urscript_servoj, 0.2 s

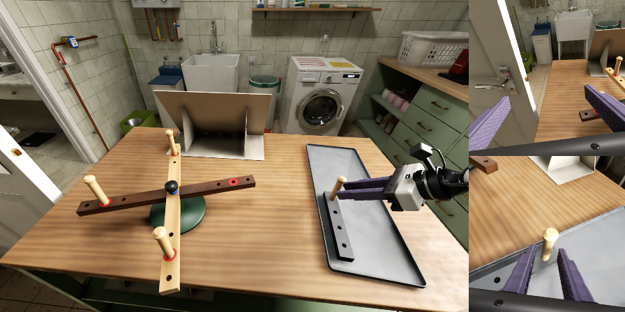R joints 121 121 -124 119 -85 51 -32, 397 -440 81, 63 32 -71, 45 -89 0, 37. L joints -6 61 51 134 -103 78 14, 450 397 331, 89 -16 -42, -17 -98 0, 128. Torso joints 341. Base. Camera 152 -25 501, 74 -23 -63, -30 -95 0
servoj([2.1183, 2.1046, -2.1690, 2.0701, -1.4771, 0.8988, -0.5586]) # right
rq_move(181) # right
servoj([-0.1112, 1.0624, 0.8890, 2.3342, -1.8052, 1.3562, 0.2401]) # left
rq_move(0) # left
set_torso([0.341])
set_base([0.000, 0.000, 0.0000])

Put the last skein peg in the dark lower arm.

servoj([2.1317, 2.0400, -2.2520, 2.0481, -1.5063, 0.8160, -0.5215]) # right
servoj([-0.1117, 1.0609, 0.8889, 2.3344, -1.8060, 1.3557, 0.2393]) # left
set_base([0.000, 0.000, -0.0001])
